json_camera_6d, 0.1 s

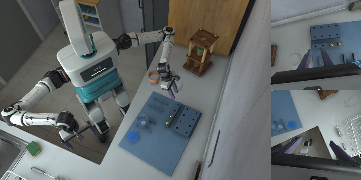R -284 270 1174, 10 54 84, -83 51 -23, 128. L 266 29 1466, 39 62 68, -48 77 -43, 42. Base. Camera 2198, -10 -54 -84
{"right": {"position": [-0.284, 0.270, 1.174], "rotation": [0.546, 0.676, -0.494, -0.832, 0.505, -0.228], "gripper": 0.128}, "left": {"position": [0.266, 0.029, 1.466], "rotation": [0.788, 0.158, -0.595, -0.477, 0.767, -0.429], "gripper": 0.042}, "base": [0.000, 0.000, 0.000]}

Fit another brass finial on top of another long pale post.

{"right": {"position": [-0.284, 0.270, 1.174], "rotation": [0.546, 0.677, -0.494, -0.832, 0.506, -0.227], "gripper": 0.128}, "left": {"position": [0.248, 0.081, 1.468], "rotation": [0.755, 0.203, -0.624, -0.536, 0.739, -0.409], "gripper": 0.042}, "base": [0.000, 0.000, 0.000]}
